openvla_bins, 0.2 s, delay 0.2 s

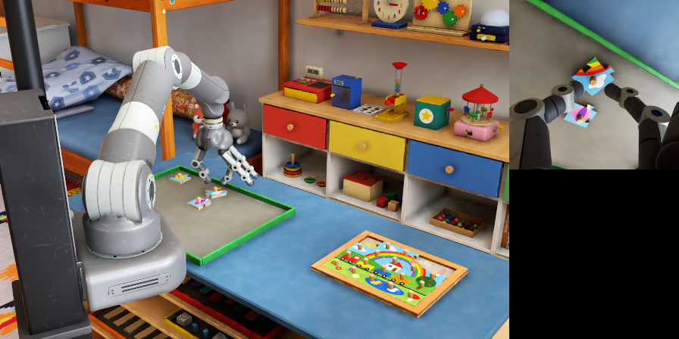R -124 27 1947, 2 92 39, 96 10 -27, 28, tips 0 -27 175, 30 123 159, 0 25 178, -30 125 157. Base. Camera 845, -2 -92 -39

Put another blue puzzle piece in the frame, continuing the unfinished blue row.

128 135 132 128 128 128 28 128 130 128 128 128 128 128 126 128 128 128 128 128 128 128
